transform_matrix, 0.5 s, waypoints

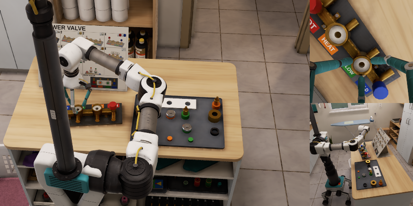R 505 179 65, 0 1 -100, -64 77 1, 43, tips 0 -27 200, 25 15 199, -24 14 200. Base. Camera -690 -415 1495, 66 14 -74, 21 -98 1
matrix: -0.768 -0.640 -0.001 0.505 -0.640 0.768 0.006 0.179 -0.004 0.005 -1.000 0.065; gripper: 0.043; thumb: 0.000 -0.027 0.200; index: 0.025 0.015 0.199; middle: -0.024 0.014 0.200
base: 0.000 0.000 0.000

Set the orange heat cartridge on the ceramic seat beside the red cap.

matrix: -0.768 -0.640 -0.001 0.505 -0.640 0.768 0.006 0.179 -0.003 0.005 -1.000 0.078; gripper: 0.046; thumb: 0.000 -0.029 0.200; index: 0.026 0.015 0.199; middle: -0.026 0.015 0.200
